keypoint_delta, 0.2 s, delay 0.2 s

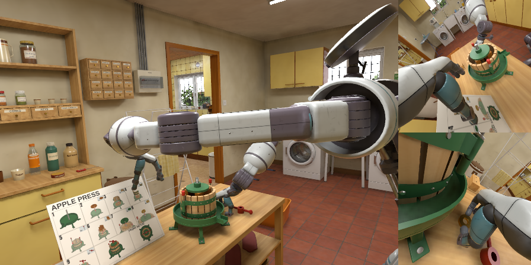R 100 628 1284, -3 100 3, -66 -4 75, 20, tips 25 30 133, 25 85 135, 9 55 79. L -250 362 1088, 1 100 1, -65 1 -76, 119, tips 21 14 152, 34 -130 153, 9 -130 154. Camera 628, -1 14 99, 100 5 0

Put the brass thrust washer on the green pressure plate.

R498473499490498511510500488t501509497i502490497m500500500 L500500500t500500500i500500500m500500500
